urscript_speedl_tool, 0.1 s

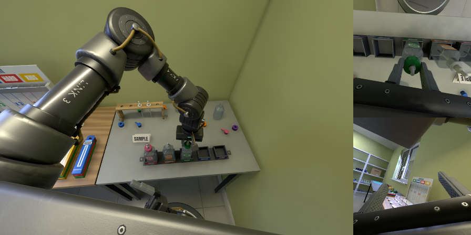R -154 452 54, -82 -50 27, 52 -47 71, 110. L 53 576 306, -1 100 0, -100 -1 10, 34. Base. Head 9 51. Camera 715, 0 77 64, 100 0 0

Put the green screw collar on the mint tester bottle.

speedl(in_tool([0.000, 0.000, 0.000, 0.00, 0.00, 0.00]), a=5) # right
rq_move(0) # right
speedl(in_tool([0.000, 0.000, 0.000, -0.01, 0.00, 0.03]), a=5) # left
rq_move(152) # left
set_base([0.000, 0.000, 0.00])
set_head([0.00, 0.00])
